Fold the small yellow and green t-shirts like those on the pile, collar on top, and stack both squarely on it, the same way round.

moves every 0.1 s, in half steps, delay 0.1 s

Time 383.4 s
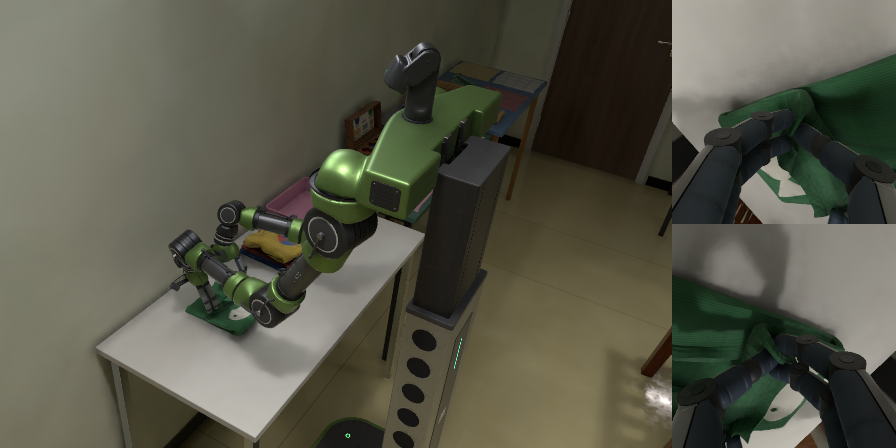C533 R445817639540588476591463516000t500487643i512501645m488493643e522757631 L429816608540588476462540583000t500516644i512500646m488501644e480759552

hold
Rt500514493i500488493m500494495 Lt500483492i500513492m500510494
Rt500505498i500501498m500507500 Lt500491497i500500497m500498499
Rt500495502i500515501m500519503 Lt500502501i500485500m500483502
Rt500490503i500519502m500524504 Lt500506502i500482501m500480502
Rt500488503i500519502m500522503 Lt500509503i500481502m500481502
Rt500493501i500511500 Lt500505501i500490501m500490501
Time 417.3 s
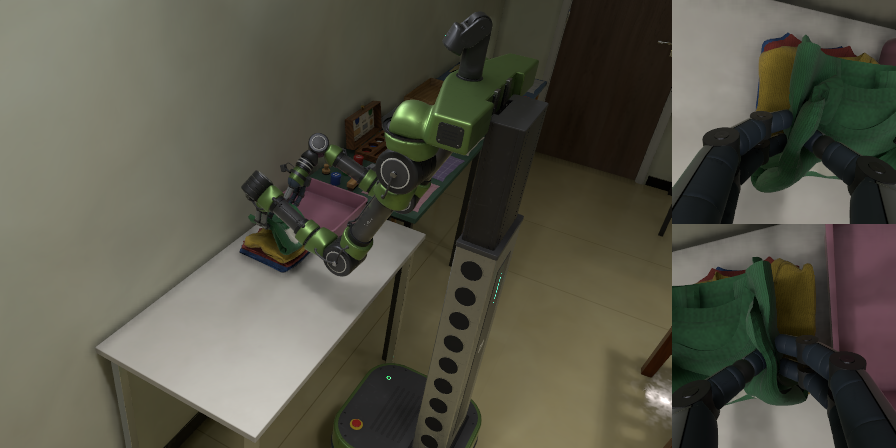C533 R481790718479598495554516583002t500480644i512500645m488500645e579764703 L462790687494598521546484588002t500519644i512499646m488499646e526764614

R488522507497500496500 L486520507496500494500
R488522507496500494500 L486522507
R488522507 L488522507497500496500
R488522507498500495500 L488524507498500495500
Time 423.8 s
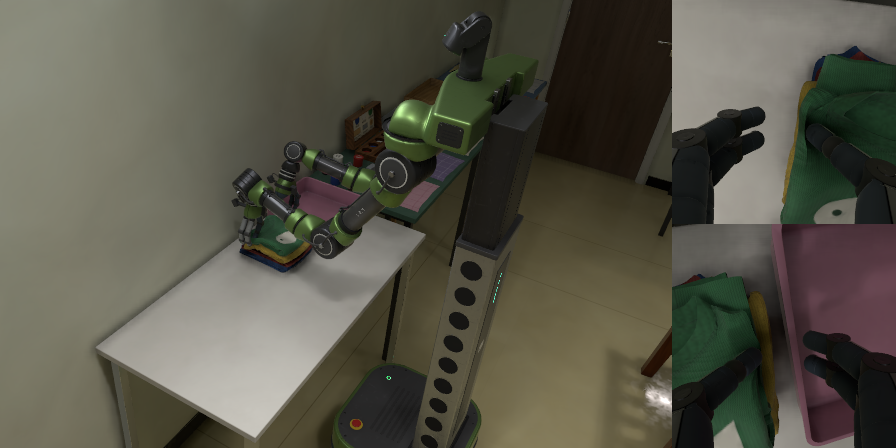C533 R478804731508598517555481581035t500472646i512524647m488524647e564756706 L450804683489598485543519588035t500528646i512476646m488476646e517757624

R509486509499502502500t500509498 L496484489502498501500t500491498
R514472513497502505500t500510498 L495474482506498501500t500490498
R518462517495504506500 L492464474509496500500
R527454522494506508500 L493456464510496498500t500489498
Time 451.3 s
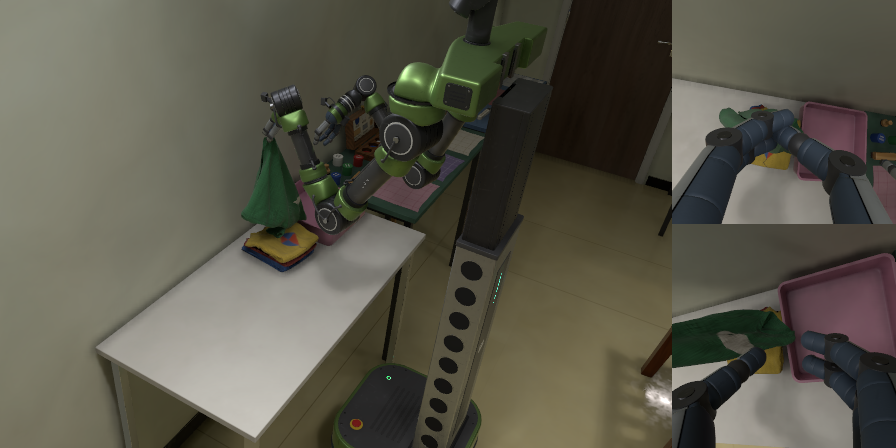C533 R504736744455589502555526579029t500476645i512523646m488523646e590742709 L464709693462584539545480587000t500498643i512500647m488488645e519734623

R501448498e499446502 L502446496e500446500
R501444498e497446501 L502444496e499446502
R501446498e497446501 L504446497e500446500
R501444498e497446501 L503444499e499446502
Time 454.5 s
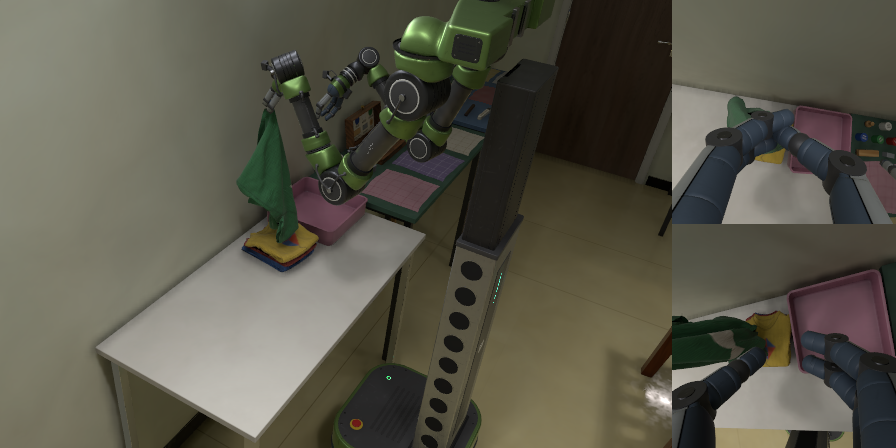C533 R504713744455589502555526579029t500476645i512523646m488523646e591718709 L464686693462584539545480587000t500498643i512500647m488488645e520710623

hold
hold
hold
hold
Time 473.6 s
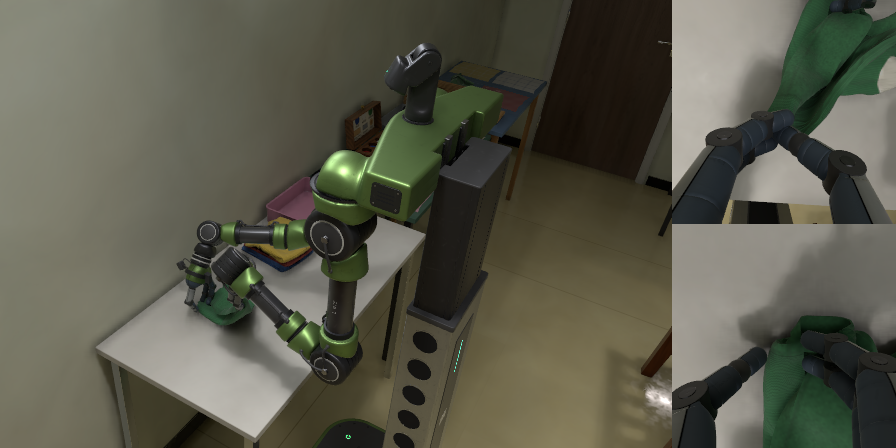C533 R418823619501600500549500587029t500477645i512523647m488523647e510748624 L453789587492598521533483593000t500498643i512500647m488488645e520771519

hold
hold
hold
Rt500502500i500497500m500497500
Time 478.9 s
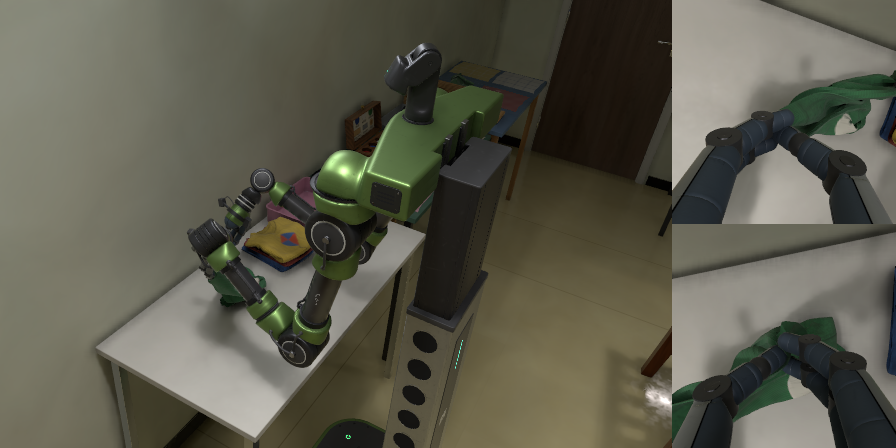C533 R437782647471595507555510583000t500494646i512504647m488504647e537764629 L432768595478593529538481591000t500498643i512500647m488488645e500770530

R525438527501502512500 L476452518505502509500
R524436524501502512500 L476452518505502509500
R522434519501502512500 L479452517505500509500
R519432516504502511500 L480452515505500509500
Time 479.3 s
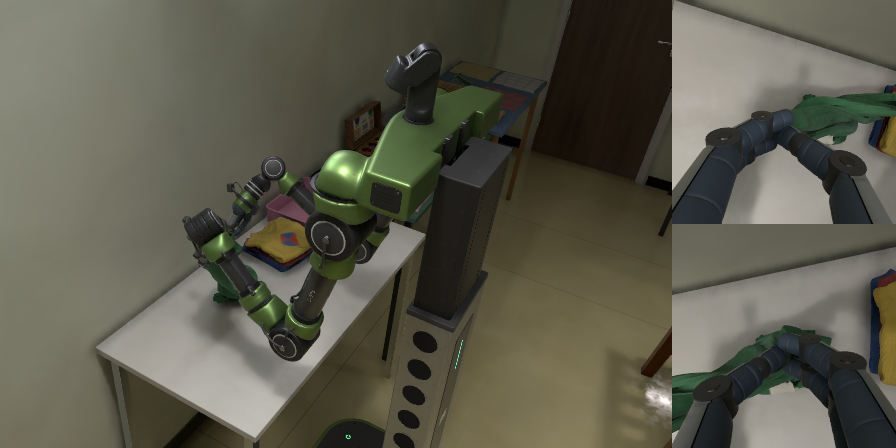C533 R441772652465593509555513583000t500494646i512504647m488504647e539764631 L427761598474591531540480590000t500498643i512500647m488488645e494768533

R518430513504502511500 L480450515505500509500
R517430510504500511500 L481450513505502509500
R515430509504500511500 L482450514505502509500
R514430509504500511500 L482450514503502508500
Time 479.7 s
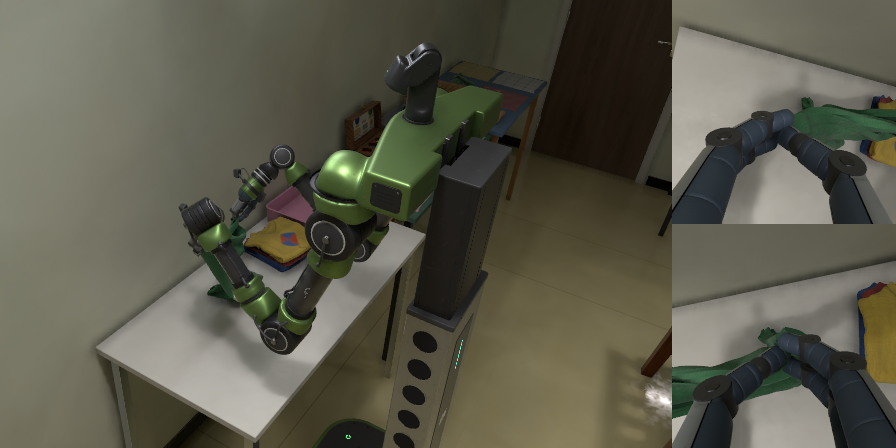C533 R443760654459591511554515583000t500494646i512504647m488504647e539764632 L423752601470589534541480589000t500498643i512500647m488488645e488766536

R513428506502502510500 L485450513503502508500
R514428504501502512500 L485450513503502508500
R514428504502502510500 L486450511505502509500
R512430503504500511500 L487450509505502509500
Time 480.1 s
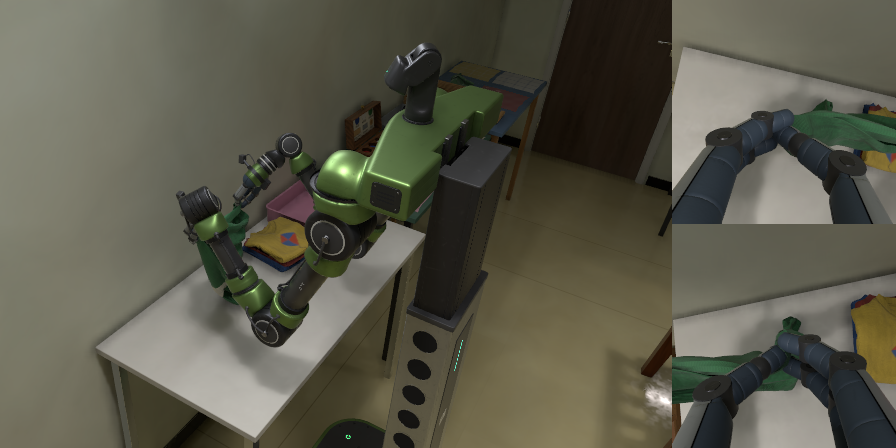C533 R445749655453588512554517582000t500494646i512504647m488504647e536763634 L420744604466587536543481588000t500498643i512500647m488488645e483763539

R511434501504500511500 L489454508503502508500
R509442500503500508500 L492458507503502508500
R507452499501500507500 L495468506
R505464498 L496476505502500505500
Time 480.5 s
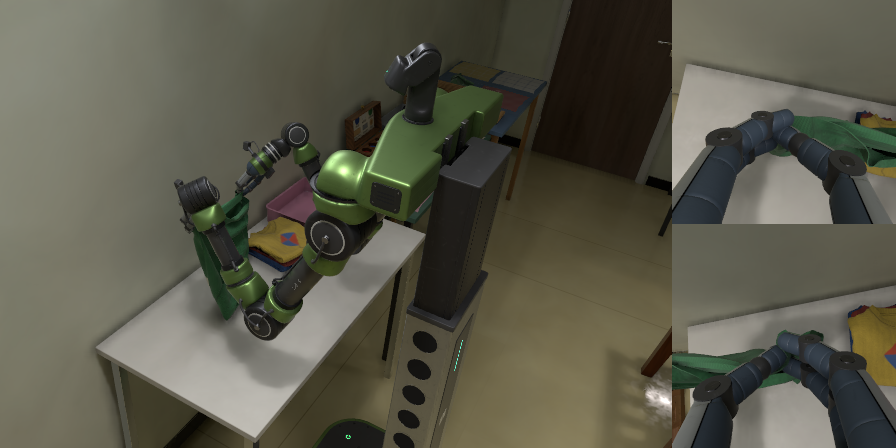C533 R446738656449585514553519583000t500494646i512504647m488504647e533761637 L418737605463585538545481587000t500498643i512500647m488488645e478761542

R505480498501500503500 L499486502501500503500
R503488499
hold
hold
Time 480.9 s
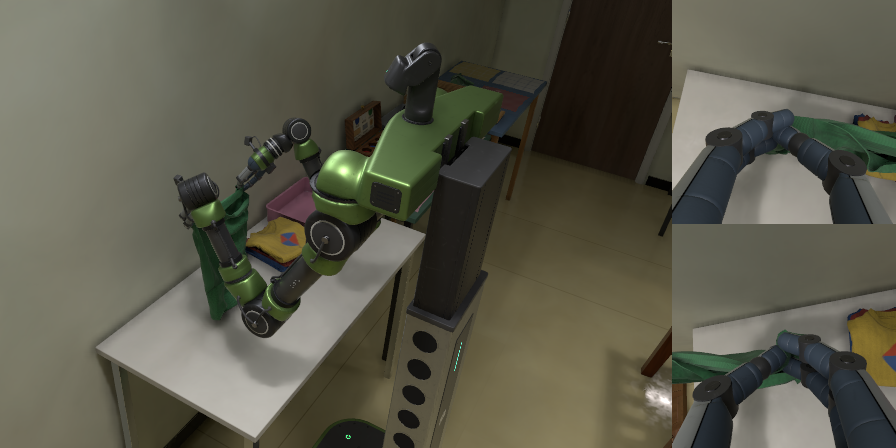C533 R447735656448584514553519583000t500494646i512504647m488504647e532760638 L418735606461584538545481587000t500498643i512500647m488488645e476760543

hold
hold
hold
L502498501
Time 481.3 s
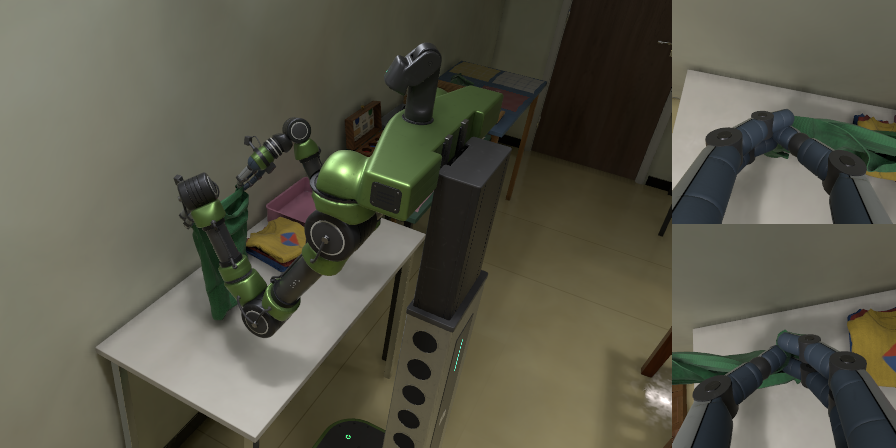C533 R447734656447584514553519583000t500494646i512504647m488504647e531760638 L418735606461584538545481587000t500498643i512500647m488488645e476760543

hold
hold
hold
R503494499 L503492499
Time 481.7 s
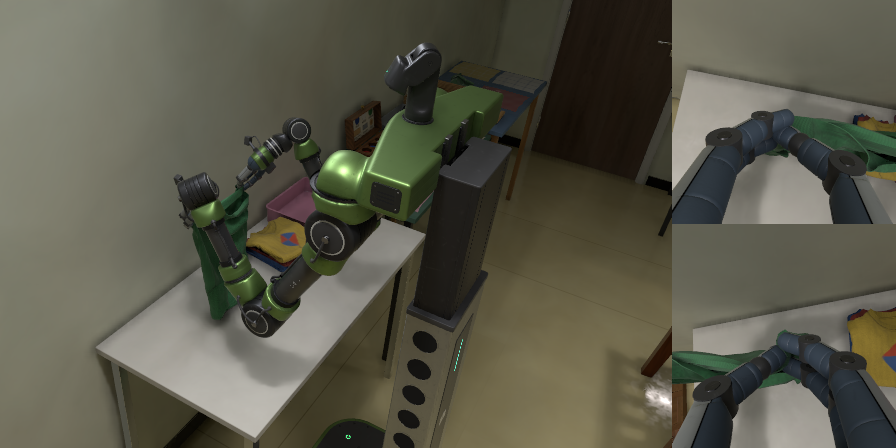C533 R447734656447584514553519583000t500494646i512504647m488504647e531760638 L418735606462584538545481587000t500498643i512500647m488488645e476760543

R503480499e500482500 L503480499e499482502
R503464499e500464500 L503464499e500464500
R503446499e499448502 L503448499e499448502
R503434499e494442504 L505436498e494442504
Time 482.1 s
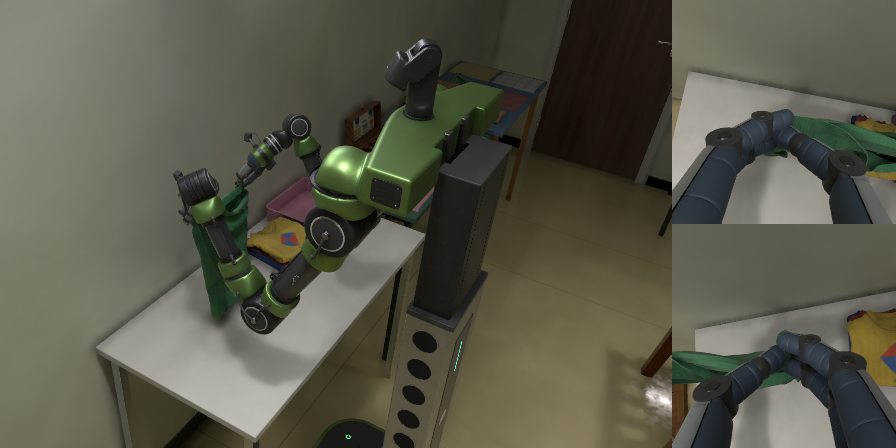C533 R447731656447584514553519583000t500494646i512504647m488504647e531757638 L417731606461584538545481587000t500498643i512500647m488488645e476757544

R503436499e494442504 L504436497e494442504
R503438499e495444502 L503438499e494442504
R503444499e497446501 L501444498e497444501
R503446499e500446500 L503446499e499446502
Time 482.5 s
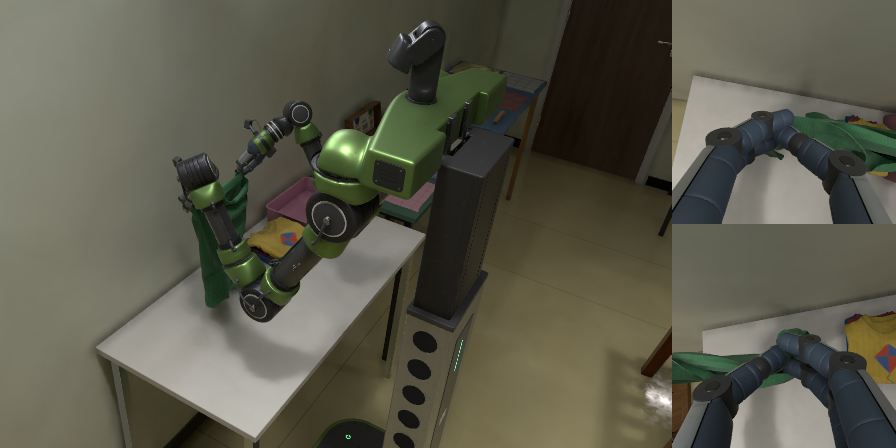C533 R447720656447584514553519583000t500494646i512504647m488504647e530748638 L418720606461584538545481587000t500498643i512500647m488488645e475748544

R503446499e500446500 L503446499e500446500
R503446499e500446500 L503444499e499444502
R503446499e500446500 L503446499e500446500
R501448498e501448498 L503448499e500446500
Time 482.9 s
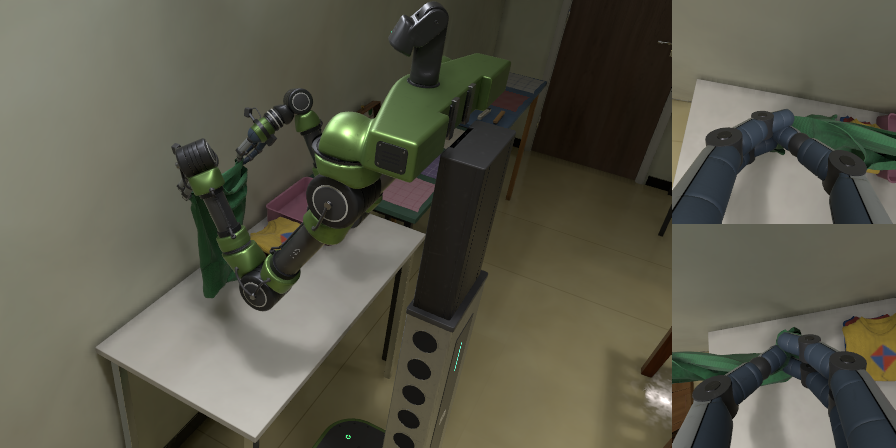C533 R447711656447584514553519583000t500494646i512504647m488504647e530739638 L418711606462584538545481587000t500498643i512500647m488488645e475739544

R501458498e506452496 L503458499e506450496
R503472499e509466495 L503472499e506464496
R503486499 L503486499
hold
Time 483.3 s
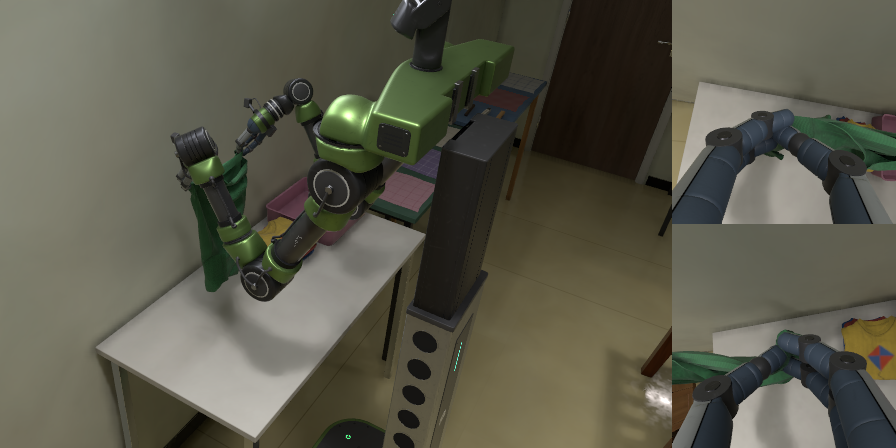C533 R447705656448584514553519583000t500494646i512504647m488504647e531731638 L418705606462584538546481587000t500498643i512500647m488488645e476731544

hold
hold
hold
hold
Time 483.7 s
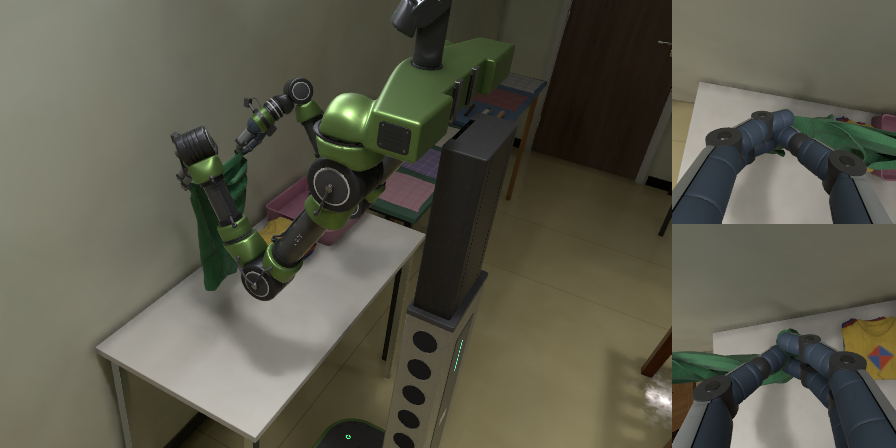C533 R446705656448584514553519583000t500494646i512504647m488504647e531730638 L418705606462584538545481587000t500498643i512500647m488488645e477730543

R504496497
hold
hold
R503498499
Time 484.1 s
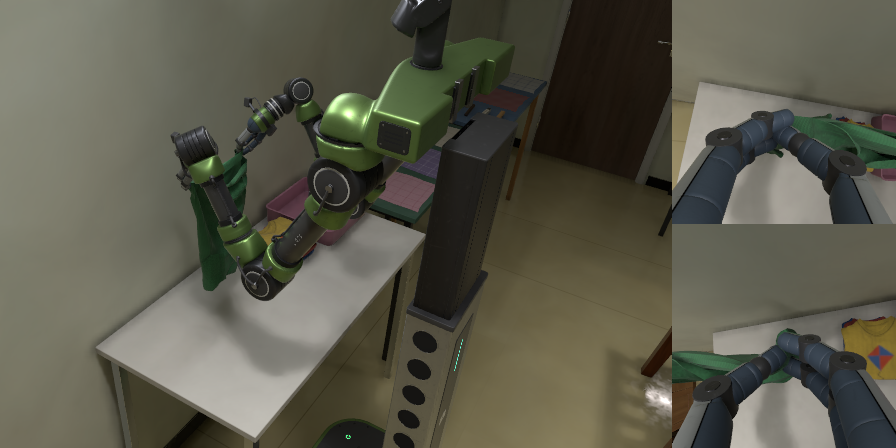C533 R447705656447584514553519583000t500494646i512504647m488504647e531730638 L418705606461584538545481587000t500498643i512500647m488488645e476730543

hold
hold
hold
hold
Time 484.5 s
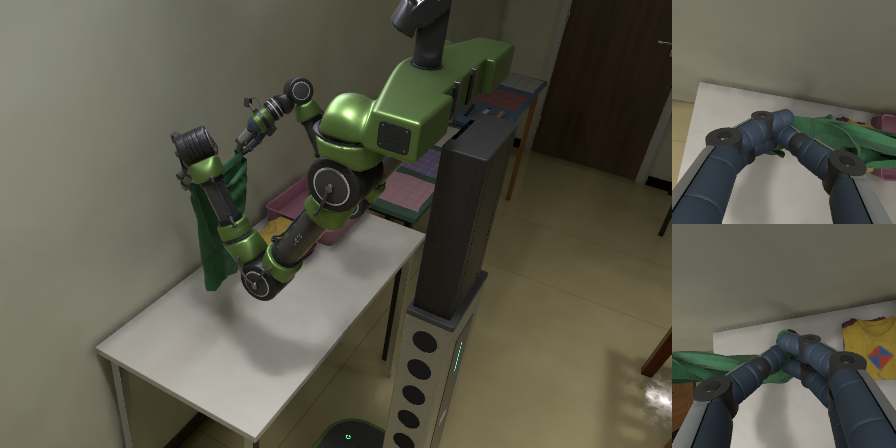C533 R447705656447584514553519583000t500494646i512504647m488504647e531730638 L418705606462584538545481587000t500498643i512500647m488488645e476730543

hold
hold
hold
hold
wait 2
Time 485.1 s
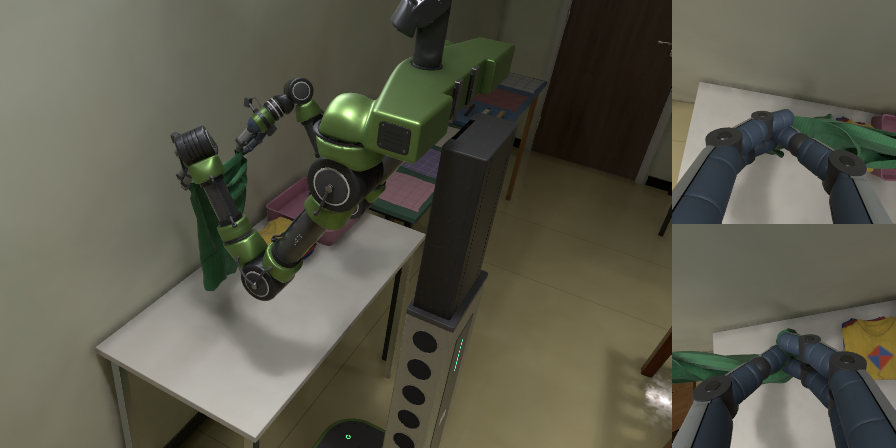C533 R447705656447584514553519583000t500494646i512504647m488504647e531730638 L418705606461584538545481587000t500498643i512500647m488488645e476730543

hold
R508500497 L507500494
R515504496 L512504493
R526508492 L524508487
R536512490 L532512484
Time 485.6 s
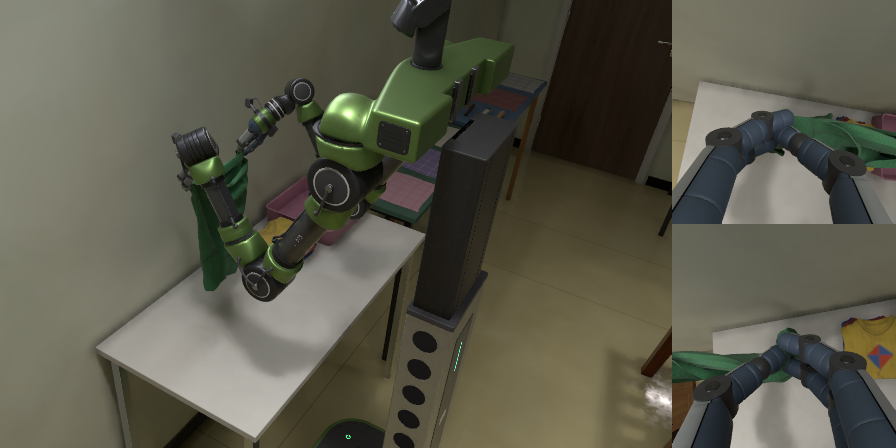C533 R448705655448584514553519583000t500494646i512504647m488504647e532730637 L419705606461584538545481587000t500498643i512500647m488488645e477730543

R543516487500502500500 L539516478
R549518485 L541518477
R549518485 L541520477
R543516487 L538518480
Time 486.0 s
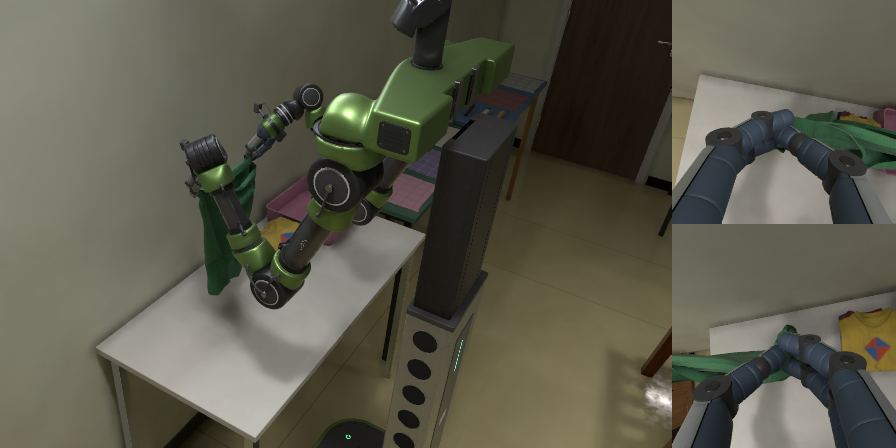C533 R455708654448584515553519582000t500494646i512504647m488504647e538733635 L425708602461584539545481587000t500498643i512500647m488488645e482733540

R534514489 L532514484
R526510492 L524510487
R515506496 L515506492
hold
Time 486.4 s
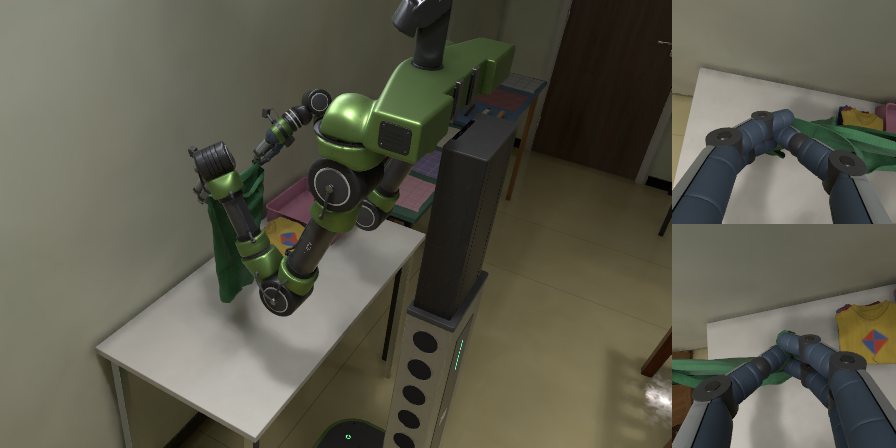C533 R460710652448584515553519582000t500494646i512504647m488504647e543736633 L429711600461584538545481587000t500498643i512500647m488488645e488736537

hold
hold
hold
B499500500
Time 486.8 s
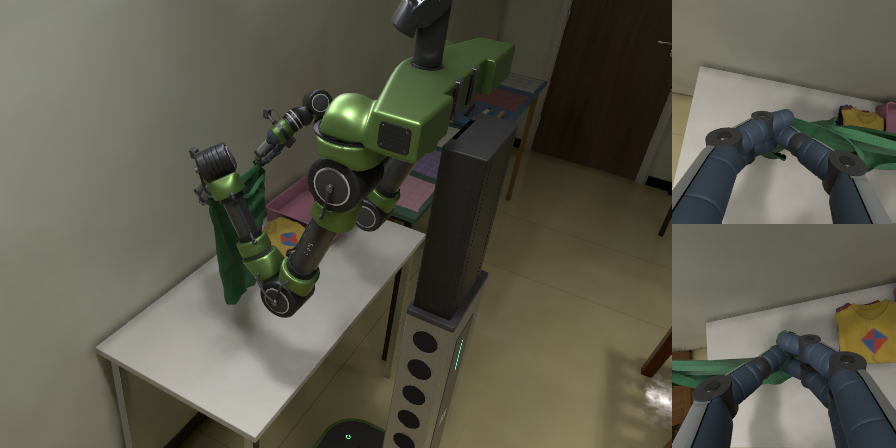C533 R460711652448584515553519582000t500494646i512504647m488504647e544736632 L430711600461584538545481587000t500498643i512500647m488488645e489736537

B494500500
B485499500
B474499500
B464499500
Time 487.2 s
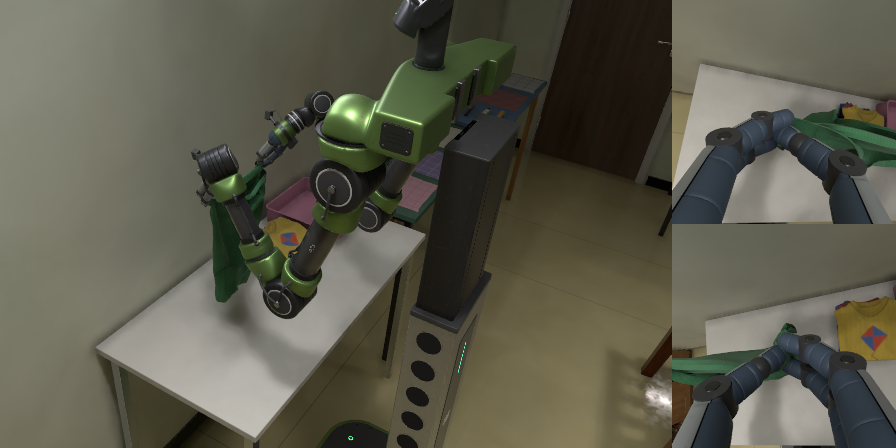C533 R463711651448584514554519582000t500494646i512504647m488504647e547736631 L432711598462584538545481587000t500498643i512500647m488488645e491736535

R514494493 B455498500
B448497500
B442497500
B438498500
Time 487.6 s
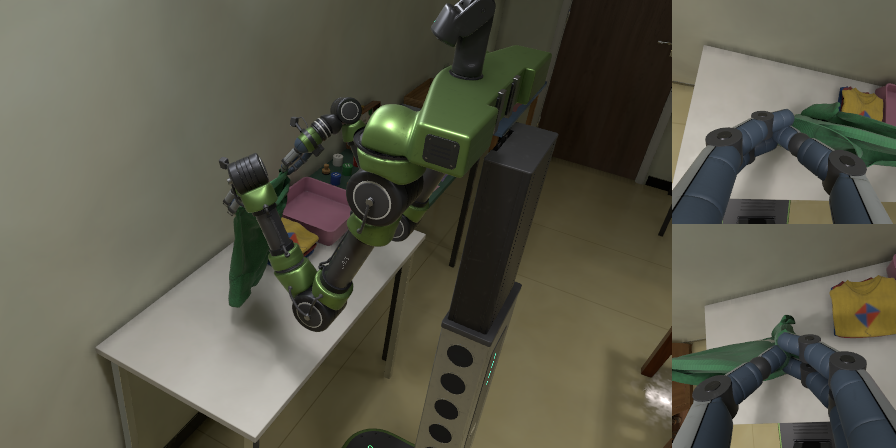C533 R483711640448584515553519582000t500494646i512504647m488504647e564736622 L453711588461584539546481587000t500498643i512500647m488488645e508736526

B436498500
B435497500
L501498498 B434497500
B436497500
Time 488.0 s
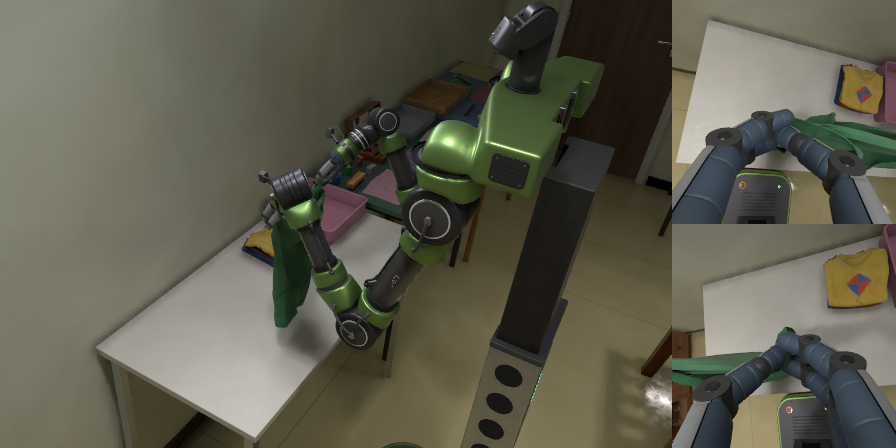C533 R508711627448584515554519582000t500494646i512504647m488504647e589736609 L477711574462584538545481587000t500498643i512500647m488488645e533736513

B440497500
B445497500
B451498500
B459499500
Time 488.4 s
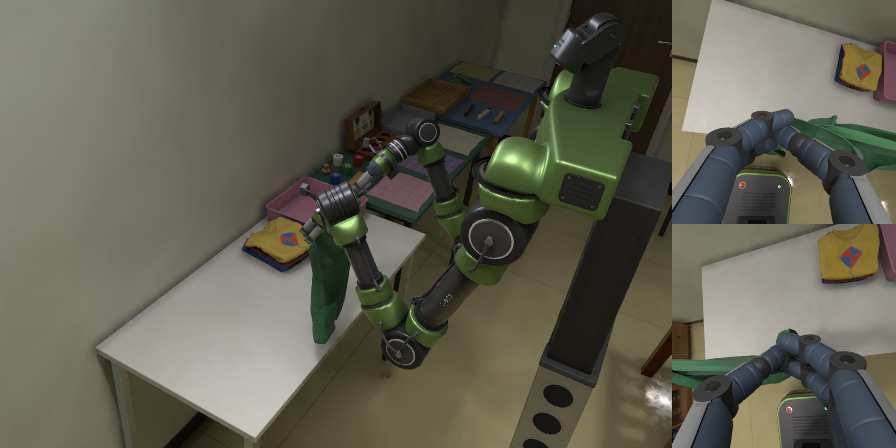C533 R532710614448584515553519582000t500494646i512504647m488504647e613736596 L501710562461584539546481587000t500498643i512500647m488488645e557736501

B468499500
B478499500
B488499500
hold
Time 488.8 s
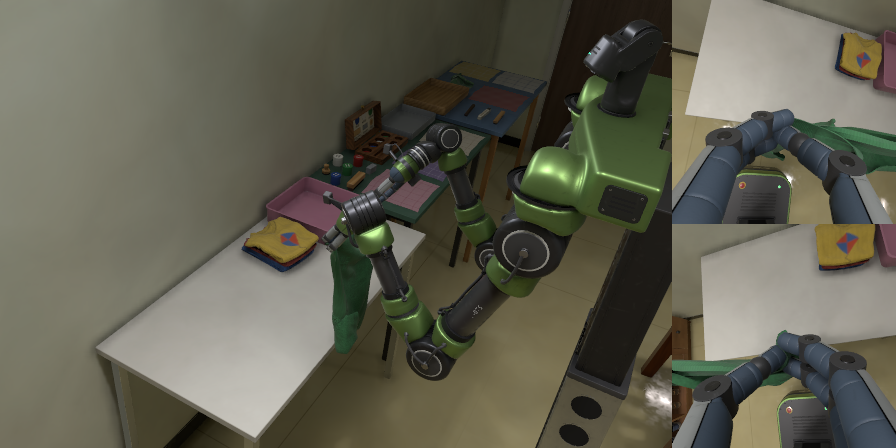C533 R543710608447584515553519582000t500494646i512504647m488504647e626736589 L513710556461584539546481587000t500498643i512500647m488488645e570736494

hold
hold
hold
hold
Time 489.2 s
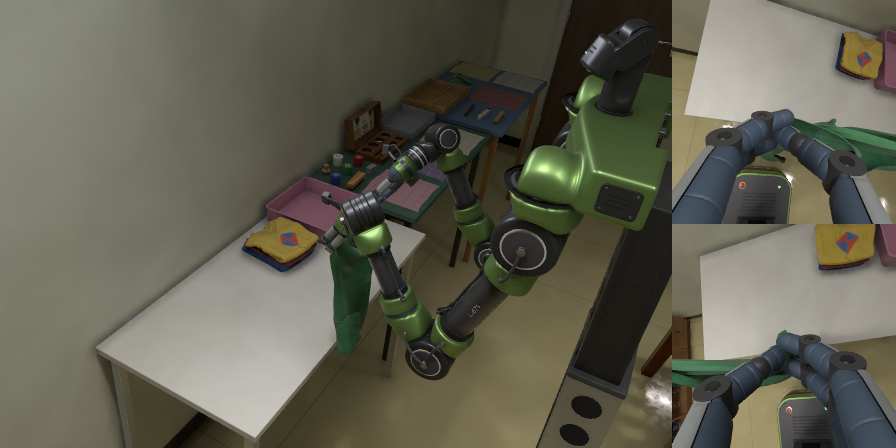C533 R542711609448584514554519582000t500494646i512504647m488504647e626736589 L511711557462584538545481587000t500498643i512500647m488488645e571736494

hold
hold
hold
hold
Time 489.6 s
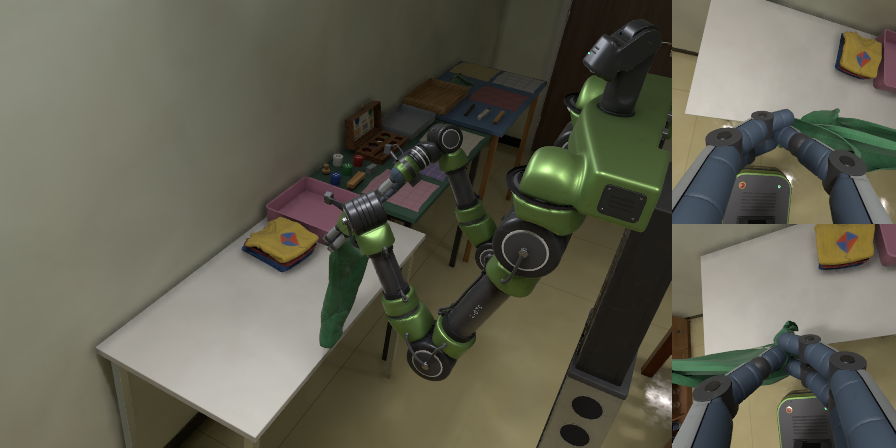C533 R543711608448584515553519582000t500494646i512504647m488504647e627736589 L513711556461584539546481587000t500498643i512500647m488488645e571736493

hold
hold
hold
hold
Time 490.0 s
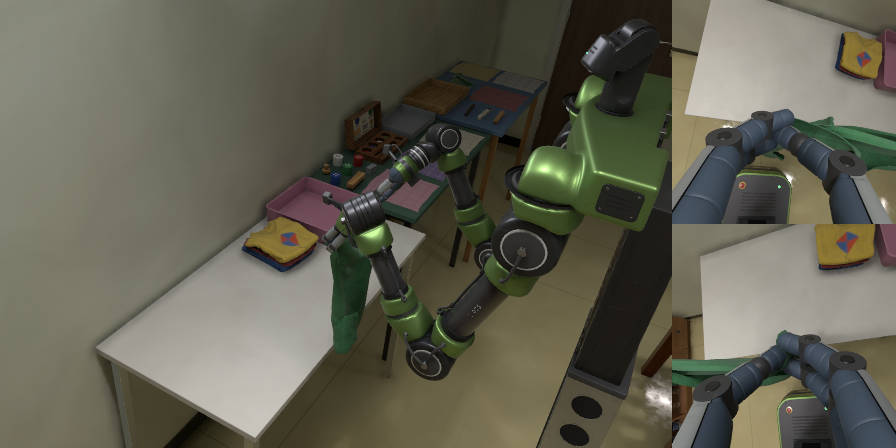C533 R543711609448584515554519582000t500494646i512504647m488504647e627736589 L512711556462584538545481587000t500498643i512500647m488488645e571736494

hold
R503504499 L503504499
R500514500e497514501 L500514500e497514501
R501530498e497532501 L501530498e497532501
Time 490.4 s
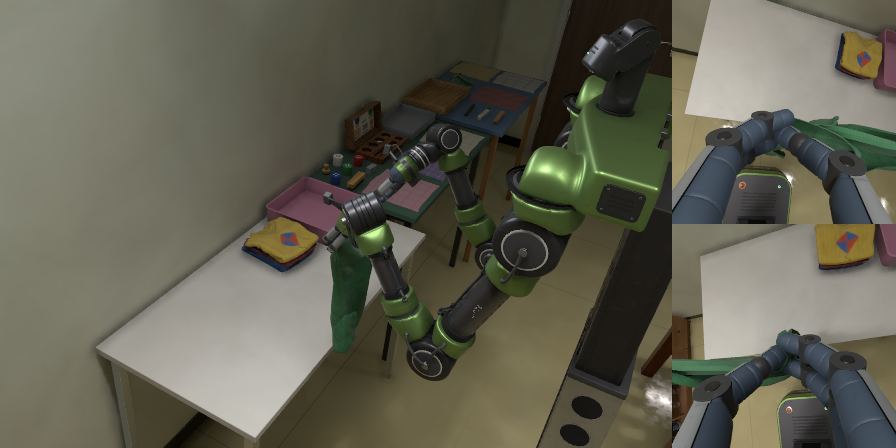C533 R543711609448584515553519582000t500494646i512504647m488504647e627736589 L512711556461584538545481587000t500498643i512500647m488488645e571736493

R503546499e497546501 L503546499e499548502
R503560499e505556498 L503560499e505556498
R503562499e506556496 L503562499e506556496
R503558499e504554497 L503558499e504554497
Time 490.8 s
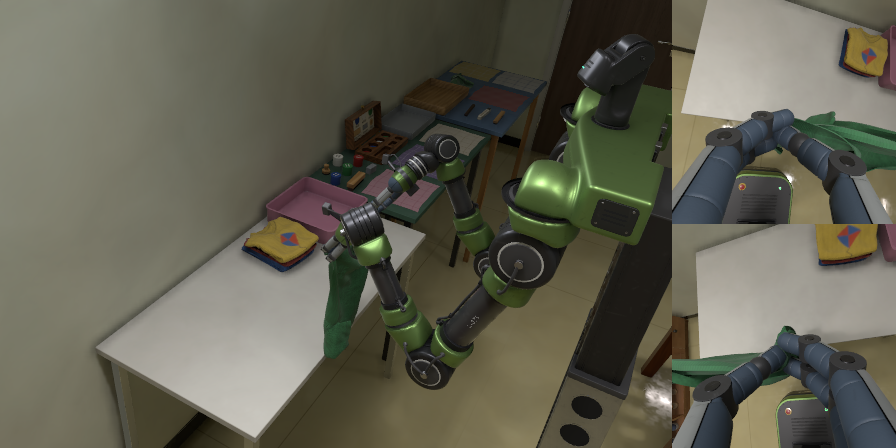C533 R543720609448584515553519582000t500494646i512504647m488504647e627743589 L512719556462584538545481587000t500498643i512500647m488488645e571743493

R503552499e500552500 L503552499e500552500
R503552499e500552500 L503552499e500552500
R503550499e497552501 L501550498e497552501
R503550499e497552501 L501550498e497552501
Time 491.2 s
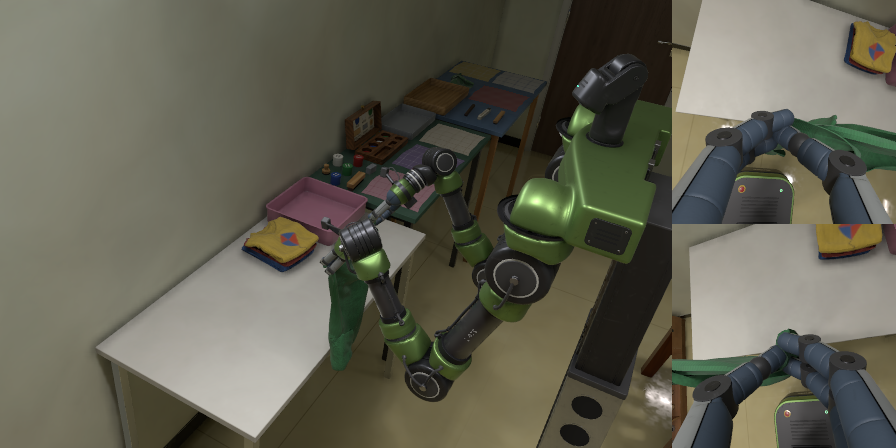C533 R543729609448584515554519582000t500494646i512504647m488504647e628752588 L512729556461584538545481587000t500498643i512500647m488488645e572752493

R503550499e497552501 L503550499e497552501
R501550498e497552501 L503550499e497552501
R501544498e494550504 L503544499e494550504
R503532499e489542506 L503530499e489542506
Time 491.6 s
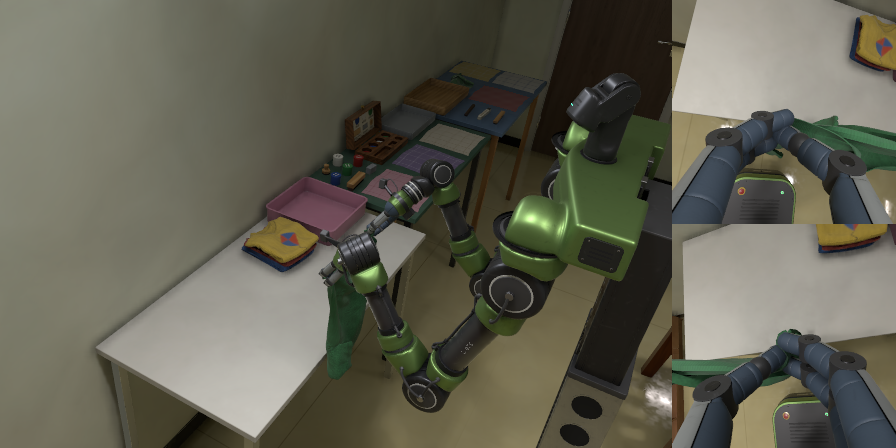C533 R543738609448584515554519582000t500494646i512504647m488504647e628761588 L512738556462584538545481587000t500498643i512500647m488488645e572761493

R503516499
R503504499
hold
hold
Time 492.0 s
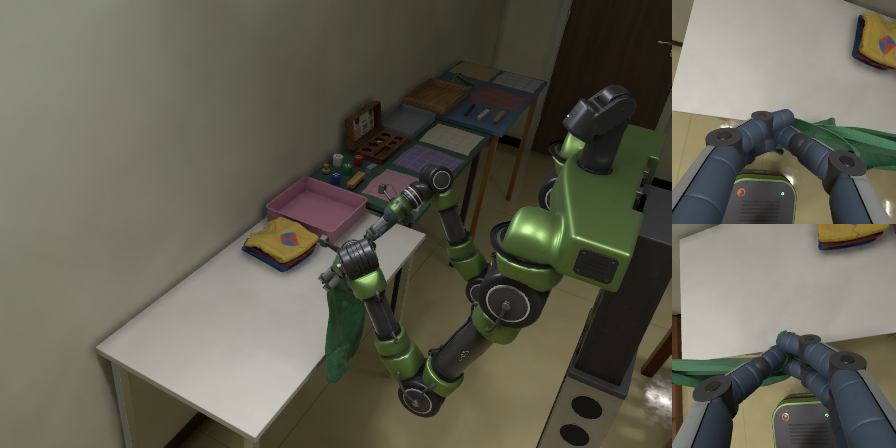C533 R543741609448584515554519582000t500494646i512504647m488504647e626766589 L512740556461584539546481587000t500498643i512500647m488488645e571766494

hold
hold
hold
L501500498
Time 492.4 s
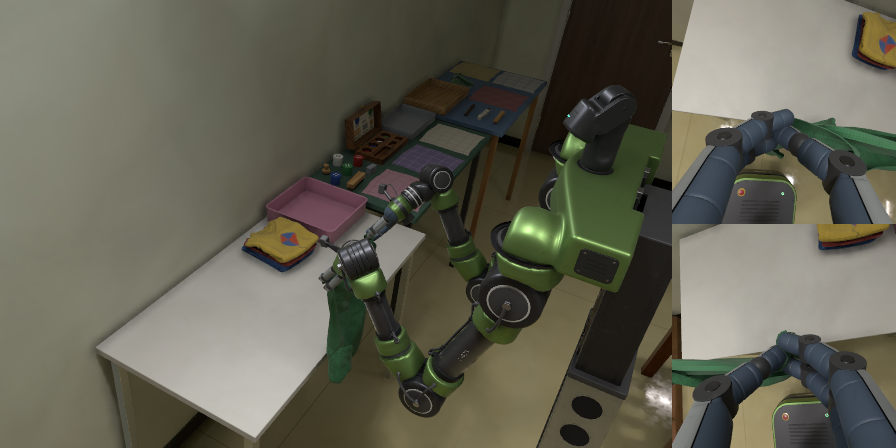C533 R543741609448584515553519582000t500494646i512504647m488504647e627766589 L512740556461584538545481587000t500498643i512500647m488488645e571766494

hold
hold
hold
hold
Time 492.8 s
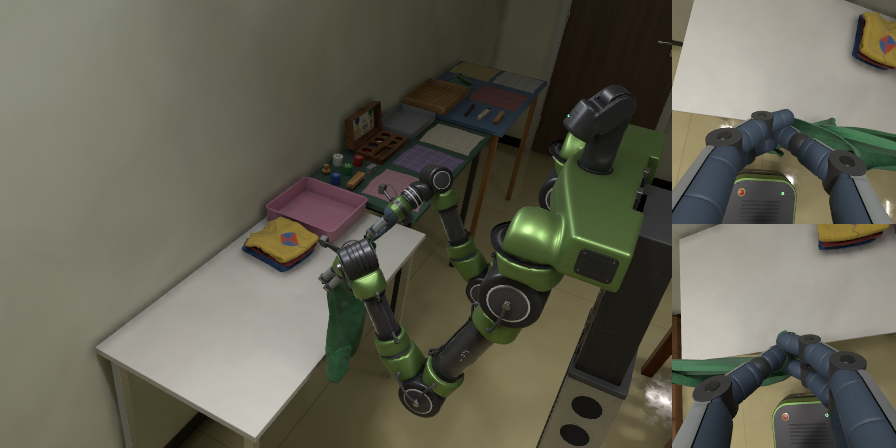C533 R543741609448584515553519582000t500494646i512504647m488504647e627766589 L512741556462584538545481587000t500498643i512500647m488488645e571766494

hold
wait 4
B506504500
B518510500
B532517499
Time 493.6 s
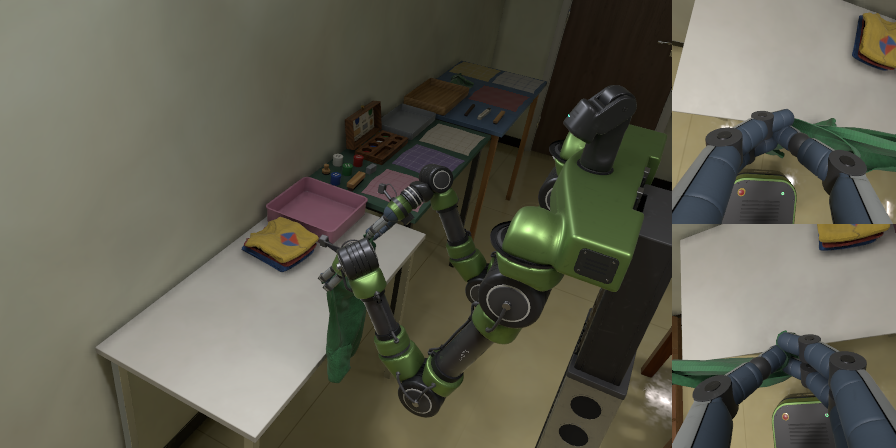C533 R542740609447584515553519582000t500494646i512504647m488504647e626766589 L511740556461584538546481587000t500498643i512500647m488488645e570766493

B541522499
B545524499
B543523499
B537520499
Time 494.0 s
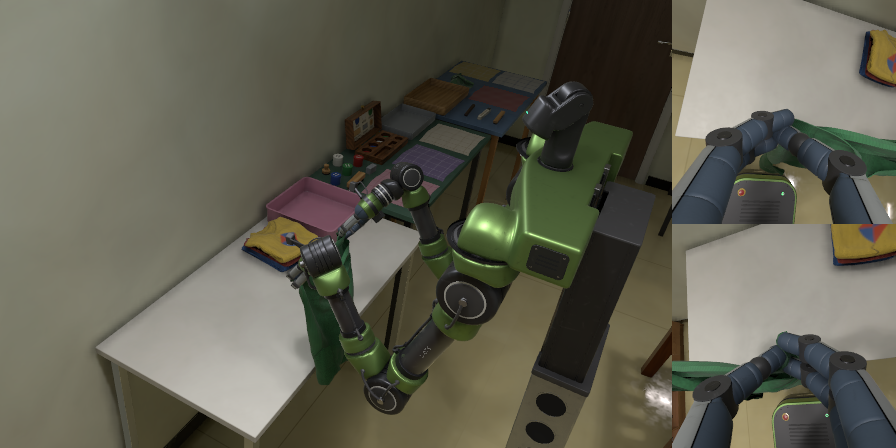C533 R520741610448584515554519582000t500494646i512504647m488504647e607766590 L489741557462584538546481587000t500498643i512500647m488488645e551766494

B526514500
B512506500
hold
hold
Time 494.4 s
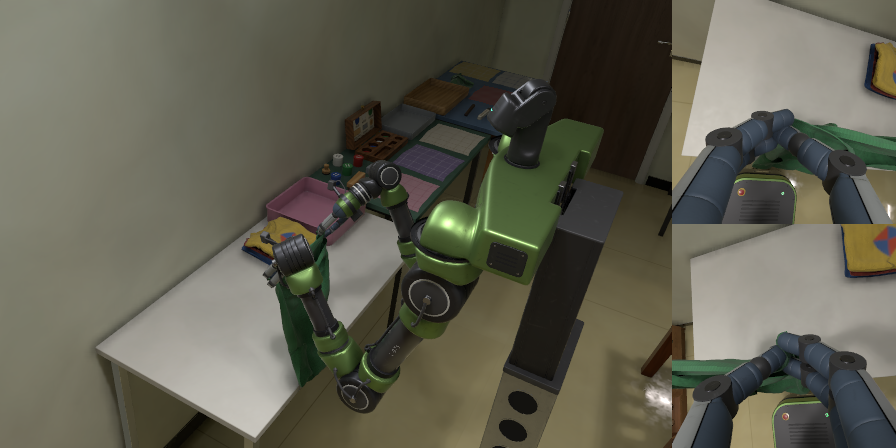C533 R509741610448584515554519582000t500494646i512504647m488504647e594766590 L478741558462584539546481587000t500498643i512500647m488488645e537766495

hold
hold
hold
hold
